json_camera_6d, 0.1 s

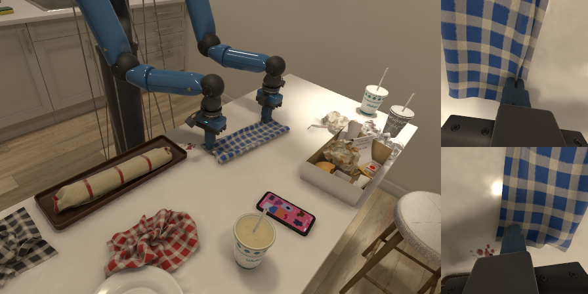R -37 -8 1003, -5 79 61, 82 38 -42, 0. L 184 -114 1168, -6 80 60, -65 -49 58, 3. Base. Camera 1560, 9 -77 -63
{"right": {"position": [-0.037, -0.008, 1.003], "rotation": [0.566, -0.480, 0.670, 0.823, 0.382, -0.421], "gripper": 0.000}, "left": {"position": [0.184, -0.114, 1.168], "rotation": [-0.760, 0.352, -0.546, -0.647, -0.490, 0.584], "gripper": 0.003}, "base": [0.000, 0.000, 0.000]}

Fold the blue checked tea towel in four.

{"right": {"position": [-0.041, -0.002, 1.000], "rotation": [0.544, -0.487, 0.683, 0.837, 0.375, -0.398], "gripper": 0.003}, "left": {"position": [0.183, -0.108, 1.173], "rotation": [-0.760, 0.351, -0.547, -0.646, -0.494, 0.582], "gripper": 0.004}, "base": [0.000, 0.000, 0.000]}
